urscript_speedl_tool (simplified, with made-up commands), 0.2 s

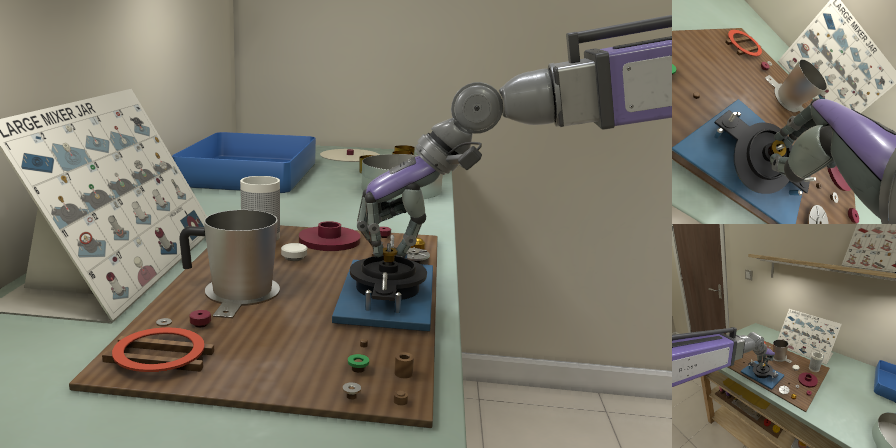R 82 319 921, 0 100 0, -100 0 7, 18, tips 14 29 122, 24 62 123, 6 62 123, -8 29 65, -17 31 57. Base. Camera 406, 1 30 95, 100 -2 0

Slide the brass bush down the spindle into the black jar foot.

speedl(in_tool([-0.001, 0.000, 0.025, 0.00, 0.00, 0.00]), a=5)
rq_move(247)
set_thumb([0.000, 0.000, 0.000])
set_index([0.000, 0.000, 0.000])
set_middle([0.000, 0.000, 0.000])
set_ring([0.000, 0.000, 0.000])
set_little([0.000, 0.000, 0.000])
set_base([0.000, 0.000, 0.00])
